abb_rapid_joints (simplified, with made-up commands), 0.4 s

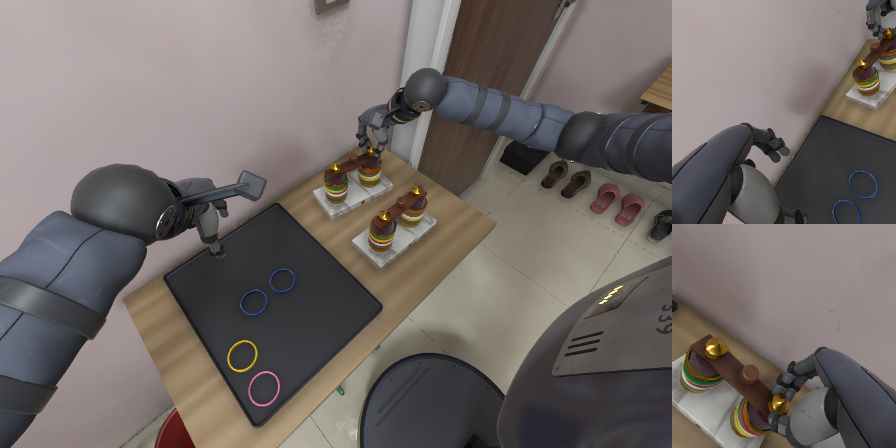R joints 42 37 -44 98 31 -77 41, 606 -214 134, 0 1 -100, 100 -1 0, 17, tips 15 30 124, 24 61 126, 7 62 125, -10 41 56, -22 41 51. L joints 92 59 -93 114 70 -57 36, 539 199 253, 0 0 -100, -90 43 0, 64, tips 15 -7 124, 24 -86 126, 6 -86 126, -10 -40 66, -21 -38 59. Torso joints 751. Base. Camera 209 222 645, 45 -35 -82, -65 -76 -3
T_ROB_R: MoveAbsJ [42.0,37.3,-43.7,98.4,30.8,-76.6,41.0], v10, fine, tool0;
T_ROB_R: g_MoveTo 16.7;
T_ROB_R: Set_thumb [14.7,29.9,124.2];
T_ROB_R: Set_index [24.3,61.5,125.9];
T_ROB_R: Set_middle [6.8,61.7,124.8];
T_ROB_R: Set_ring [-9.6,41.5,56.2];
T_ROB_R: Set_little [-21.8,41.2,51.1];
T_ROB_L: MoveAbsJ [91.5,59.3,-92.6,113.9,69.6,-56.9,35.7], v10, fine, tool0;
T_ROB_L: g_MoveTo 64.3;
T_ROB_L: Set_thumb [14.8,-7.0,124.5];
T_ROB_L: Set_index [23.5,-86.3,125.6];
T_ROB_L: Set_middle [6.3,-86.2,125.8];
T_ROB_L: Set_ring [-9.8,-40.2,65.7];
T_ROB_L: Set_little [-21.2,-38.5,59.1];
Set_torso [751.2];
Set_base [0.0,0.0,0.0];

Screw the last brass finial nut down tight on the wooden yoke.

T_ROB_R: MoveAbsJ [42.3,30.2,-43.8,97.2,16.4,-92.0,62.3], v80, fine, tool0;
T_ROB_R: g_MoveTo 1.8;
T_ROB_R: Set_thumb [16.7,44.7,120.2];
T_ROB_R: Set_index [22.3,51.9,123.0];
T_ROB_R: Set_middle [6.3,55.4,122.2];
T_ROB_R: Set_ring [-10.7,43.4,55.5];
T_ROB_R: Set_little [-21.5,41.3,50.9];
T_ROB_L: MoveAbsJ [91.5,59.3,-92.6,114.0,69.6,-56.9,35.9], v10, fine, tool0;
T_ROB_L: g_MoveTo 64.2;
T_ROB_L: Set_thumb [14.4,-7.3,124.5];
T_ROB_L: Set_index [23.5,-86.5,125.6];
T_ROB_L: Set_middle [6.3,-86.4,125.8];
T_ROB_L: Set_ring [-10.2,-40.2,65.3];
T_ROB_L: Set_little [-20.4,-38.6,58.3];
Set_base [-0.1,0.0,0.0];
